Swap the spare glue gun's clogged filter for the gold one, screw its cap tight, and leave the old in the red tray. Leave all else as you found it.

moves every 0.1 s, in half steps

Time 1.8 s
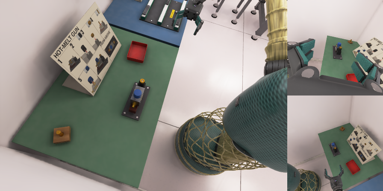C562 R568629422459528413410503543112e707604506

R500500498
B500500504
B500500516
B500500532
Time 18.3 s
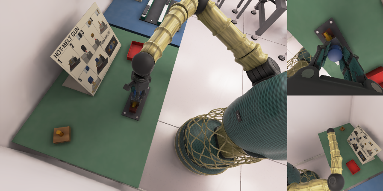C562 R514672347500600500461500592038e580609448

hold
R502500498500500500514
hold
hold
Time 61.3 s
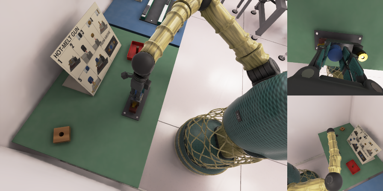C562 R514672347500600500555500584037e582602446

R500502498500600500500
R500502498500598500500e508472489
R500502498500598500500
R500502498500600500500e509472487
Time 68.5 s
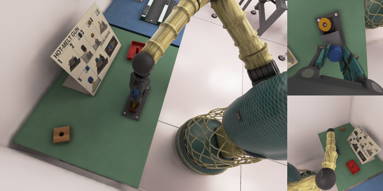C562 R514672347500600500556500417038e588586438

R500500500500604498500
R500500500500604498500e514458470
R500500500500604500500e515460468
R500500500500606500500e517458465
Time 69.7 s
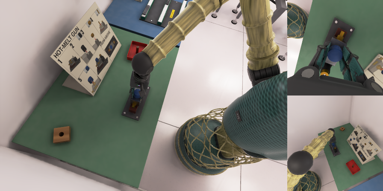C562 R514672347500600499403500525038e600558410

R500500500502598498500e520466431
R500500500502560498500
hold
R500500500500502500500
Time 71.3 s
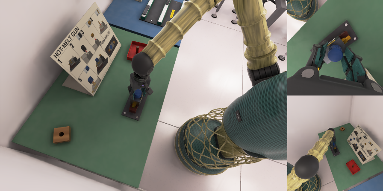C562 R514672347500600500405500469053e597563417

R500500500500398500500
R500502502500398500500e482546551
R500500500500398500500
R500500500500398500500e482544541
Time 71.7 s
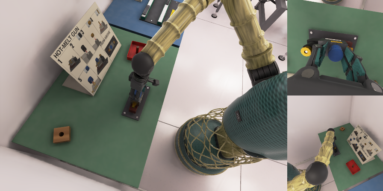C562 R514672348500600500455500411053e593572428

R500500498500398500500
R500500498500398500500e483544533
R500500498500398500500
R500500498500396500500e484542527
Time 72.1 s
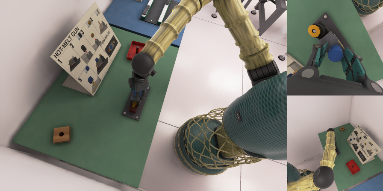C562 R514672347500600500541500409053e589582436

R500500498500396500500
R500502500500398500500e487540524
R500500500500398500500
R500500500500398500500e488536520
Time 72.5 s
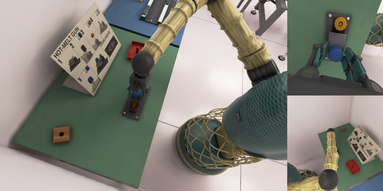C562 R514672347500600500594500465053e586590441

R500500498500398500500
R500500498500398500500e489534516
R500498498500396500500
R500500500500396500500e491534515
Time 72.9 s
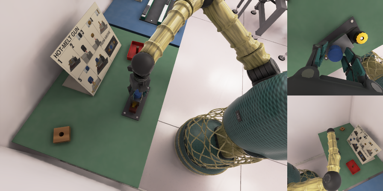C562 R514672347500600500591500542053e583597444

R502500500500398500500
R500502500500406500500e494528511
R500500498500442500500
R500500498500480500500
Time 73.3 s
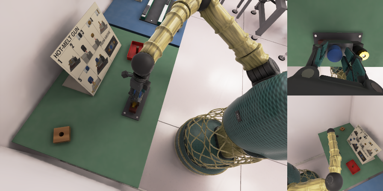C562 R514673347500600500556500583053e582603446

R500498498
R500498500500500500460
R500500500500500500460
R500500498500502500460
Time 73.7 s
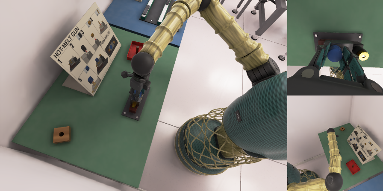C562 R514672347500600500554500584039e582603446

R502500498500502500461
R502500498500508500500
R502500498500544500500e503490496
R502500498500584500500
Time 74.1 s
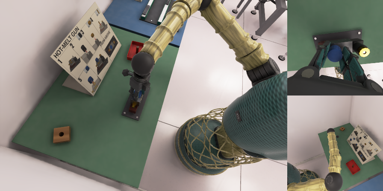C562 R514672347500600500573500569038e582602446

R500500498500602500500e508472489
R500500498500604500500
R500500498500604500500e509470487
R500500498500606500500
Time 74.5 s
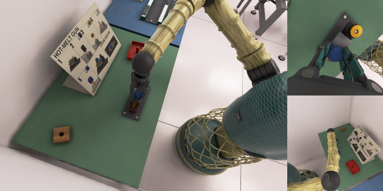C562 R514672347500600500600500496038e584595443

R500500498500606500500e509468484
R500500498500604500500
R498500498500604498500e510466480
R498500498500604498500
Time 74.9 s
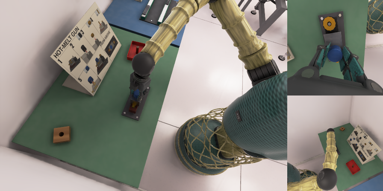C562 R514672347500600500566500425038e587588439

R498500500500604500500e513464478
R498500500500606500500
R498500500500606500500e514462472
R498500502500604500500
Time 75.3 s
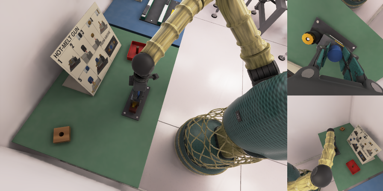C562 R514672347500600500501500400038e590579433

R498500502500604500500e516458469
R500500502500604500500
R500500502500604500500e520456459
R500500502500606500500
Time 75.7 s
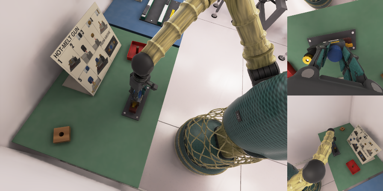C562 R514672347501600500429500429038e594569425

R500500502500606500500e522456451
R500500502502604500500e520458449
R500502502502604500500
R502502502502606500500e524456433
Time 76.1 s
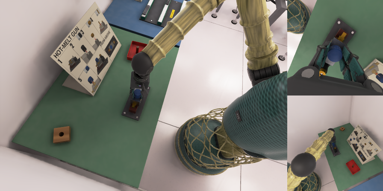C562 R514672347500600499401500512038e599560414

R502502502502604498500
R502502502502596498500e522464429
R502500500502560498500
R502500500502520498500
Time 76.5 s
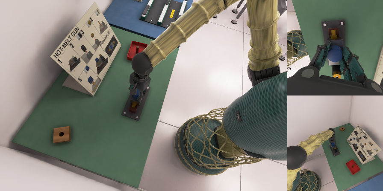C562 R514673347500600499422500563038e603553401

hold
hold
R502500500500500500514
hold
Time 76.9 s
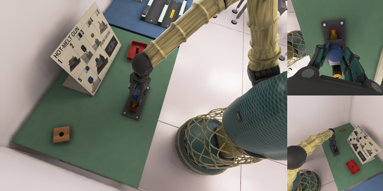C562 R514673347500600499423500564051e603553401

R500500500
hold
R500500500502476500500
R502500500502432500500e485524546
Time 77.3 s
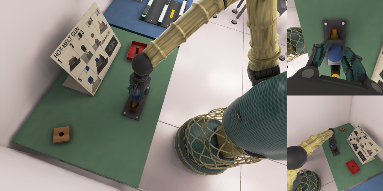C562 R514673347500600500419500558053e603553401

R500500500500404500500
R498502502498398500500e476542571
R500500498500396500500e474544568
R502500498500396500500
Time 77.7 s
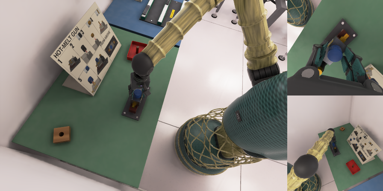C562 R514673347500600500403500476053e597562416

R500500500500396500500e479544555
R500500502500396500500e479548553
R500500502500396500500
R500500498500396500500e481544543
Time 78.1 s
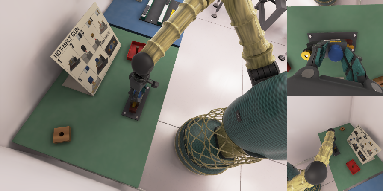C562 R514673348500600500450500413053e593572427

R501500496500396500500
R500502500500396500500e483546535
R500500498500396500500
R500500498500396500500e484542529
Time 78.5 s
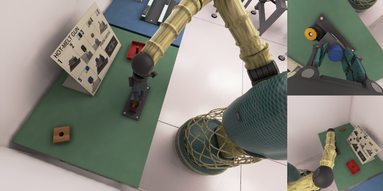C562 R514673347500600500528500404053e589581435

R500498498500396500500
R500502500500396500500e485540524
R500500500500396500500
R500500500500396500500e488538520
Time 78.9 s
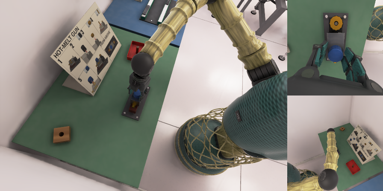C562 R514673347500600500589500454053e586590440

R500500498500396502500
R500500498500396500500e489536516
R500500498500396500500
R500502498500396500500e489534512
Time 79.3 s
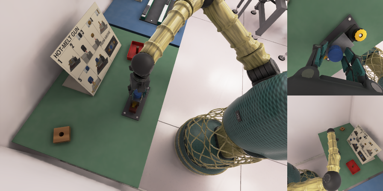C562 R514673347500600500595500532053e583597444

R500500498500396500500
R500500500500396500500e491532513
R500498500500420500500
R500500500500462500500
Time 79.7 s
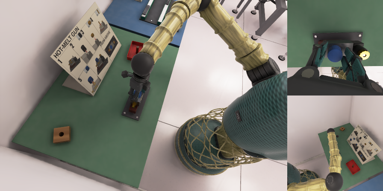C562 R514673347500600500556500583053e582604446

hold
R502500498
R502500500500502500460
R500500500500500500460
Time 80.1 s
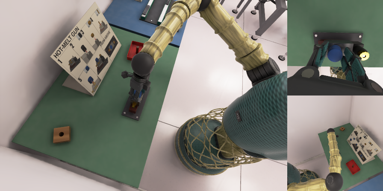C562 R514673347500600500555500584041e582604446

R500500498500500500460
R500500498500500500490
R500500498500524500490
R500500498500566500490e503486495
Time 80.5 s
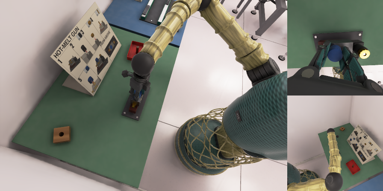C562 R514673347500600500566500575038e582603446

R500500498500594500500
R500500498500602500500e508472489
R500500498500602500500
R498500498500602500500e509470487
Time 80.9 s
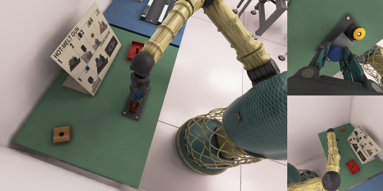C562 R514673347500600500600500507038e584597444

R498500498500604500500
R498500498500604500500e509468484
R498500498500602500500
R498500498500602500500e510468482
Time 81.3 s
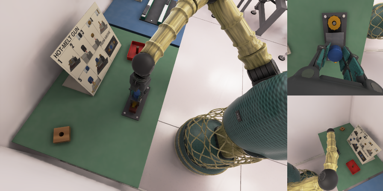C562 R514673347500600500575500434038e586589440

R498500498500604498500
R498500498498604500500e513464476
R498500498500602500500
R498500498500602500500e514462472
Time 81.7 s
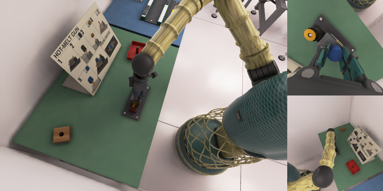C562 R514673347500600500516500401038e589581435

R498500498500604500500
R498500500500604500500e515460468
R498502500500602500500
R498502500500602500500e518458461
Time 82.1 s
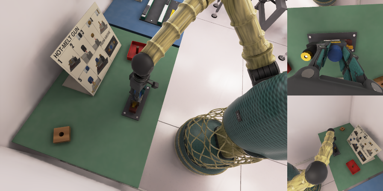C562 R514673347500600500433500426038e592572428

R498502500500604500500
R498502500500604500500e522458453
R498502500500592500500
R498502500500574500500e514470460
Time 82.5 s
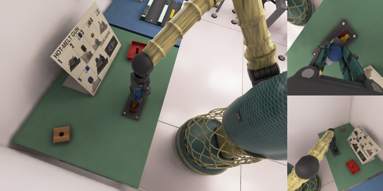C562 R514673347500600499402500482038e597563418

R500502500502564500500
R500502500502562500500e512476462
R500502500500548500500
R498500500500524500500
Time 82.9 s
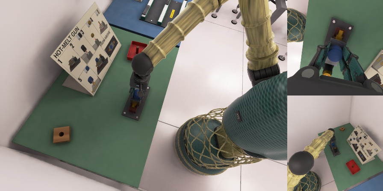C562 R514673347500600500404500526038e599558411

R498500500500506500500
hold
hold
R498500498500520500500
R498500498500536500500
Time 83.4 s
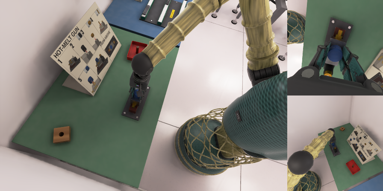C562 R514673347500600500405500532037e600557409

R498500498500528500500
hold
hold
R498500500500502500521
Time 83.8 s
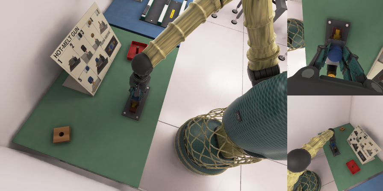C562 R514673347500600500410500543037e601556406

hold
hold
hold
R502496500
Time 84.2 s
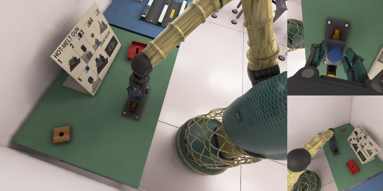C562 R514673347500600500410501543058e600556406

R502478500
R504458501500500502504e520486510
R512438502500496510500e539472518
R520430504498490518509e559460522
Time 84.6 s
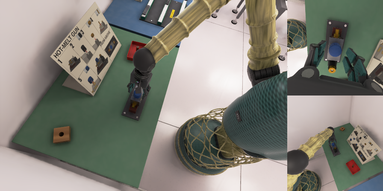C562 R514667347499600500410499543062e606552408

R526436503499486524500e571456522
R532454504500484529506
R532462504498482530500
R534462505498482530506
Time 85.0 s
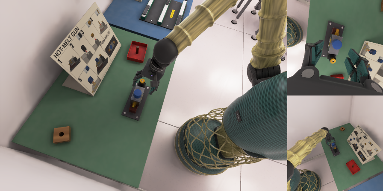C562 R521653349476597497408479531074e622543413

R533460507500482531500e577466522
R531460506500482529504e577470522
R529466506499484526500e575474515
R526472503498486522500
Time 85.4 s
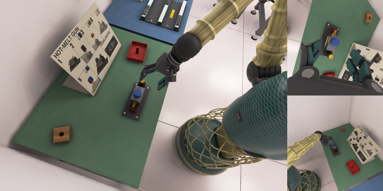C562 R528645350456589492411458519084e639536417

R516482503499492514500
hold
hold
hold
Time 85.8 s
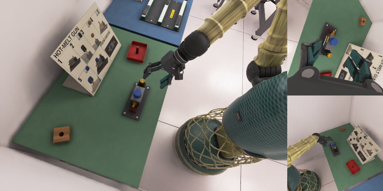C562 R530643351451586490413453516084e644534417

hold
hold
R501500496
R501500496
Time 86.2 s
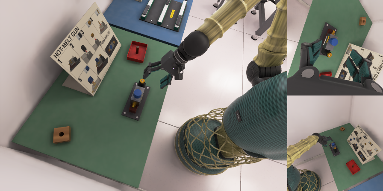C562 R530643350451587490413453516084e644534417

hold
R500498498
hold
hold
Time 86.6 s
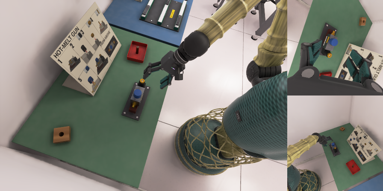C562 R530643350451587490413453517084e644534417

hold
hold
hold
hold
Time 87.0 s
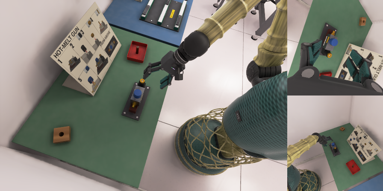C562 R530643350451587490413453516084e644534417

done
